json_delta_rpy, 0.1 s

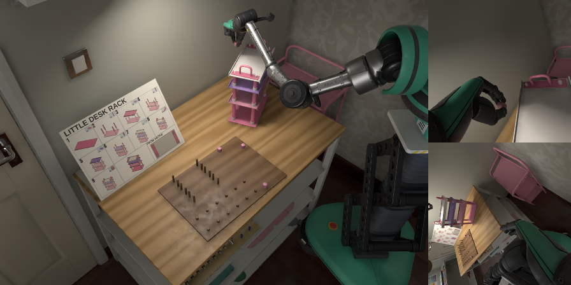R 306 -51 255, -49 86 -13, 64 26 -72, 96, tips 15 -12 123, 21 106 124, 4 106 125, -13 107 122, -28 104 102. L 459 637 335, 16 3 -99, -95 -26 -16, 9, tips 15 -33 124, 23 -56 125, 6 -58 125, -10 -43 56, -22 -42 51. Base. Camera -848 728 1152, 68 0 -74, 0 -100 -1

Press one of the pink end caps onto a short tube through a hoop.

{"left": {"position": {"x": 15.9, "y": -10.9, "z": -0.5}, "rotation": {"roll": -0.1, "pitch": 0.8, "yaw": -3.8}, "grip": 0.00}}
